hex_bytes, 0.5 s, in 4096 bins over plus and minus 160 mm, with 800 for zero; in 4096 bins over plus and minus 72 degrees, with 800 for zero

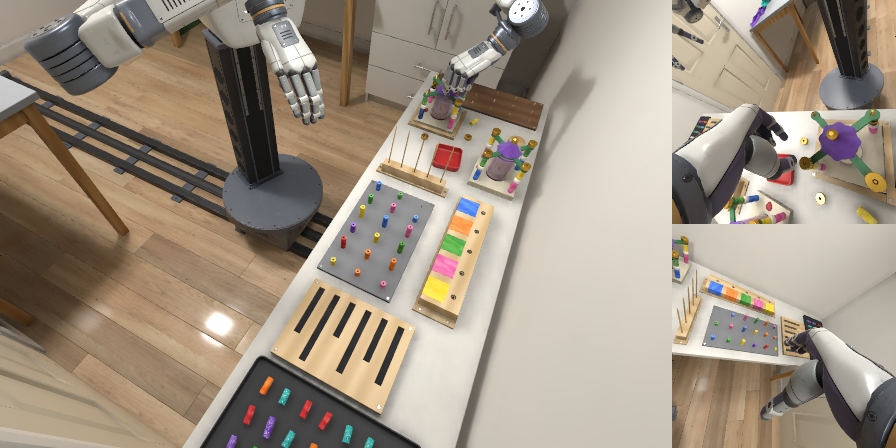R -54 428 601, 0 100 0, 61 0 -79, 96, tips 15 -12 123, 21 106 124, 4 106 125, -13 107 122, -28 104 102. L 339 570 849, -1 100 -1, 98 1 18, 14, tips 15 -26 124, 15 -68 125, 6 -43 74, -10 -40 66, -21 -39 60. Base. Camera 1517, 3 81 58, 100 -4 0

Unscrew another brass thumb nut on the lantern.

8008008008008008000008008008008008008008008008008008008008008008008508F583C7FE802D44DA6800800800800800800800800800800800800800800800800800800
